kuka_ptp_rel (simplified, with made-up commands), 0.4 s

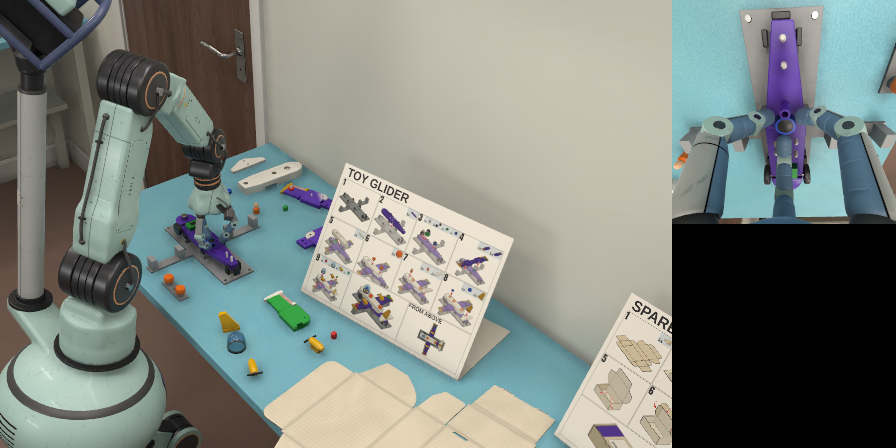R joints -28 5 128 -9 37 -113, 296 160 48, 0 -1 -100, -85 53 0, 28, tips 0 -20 146, 19 11 146, -20 12 146. Torso joints 157. Base. Camera -536 -1372 1300, 50 65 -57, 79 -61 0

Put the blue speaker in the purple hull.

PTP_REL {A1 -0.13, A2 -1.18, A3 -0.37, A4 0.28, A5 1.52, A6 -0.25}
GRIP(42.7)
SET_thumb({thumb_x 0.0, thumb_y -0.6, thumb_z 0.1})
SET_index({index_x 2.5, index_y 0.9, index_z 0.6})
SET_middle({middle_x -3.2, middle_y 2.1, middle_z 0.5})
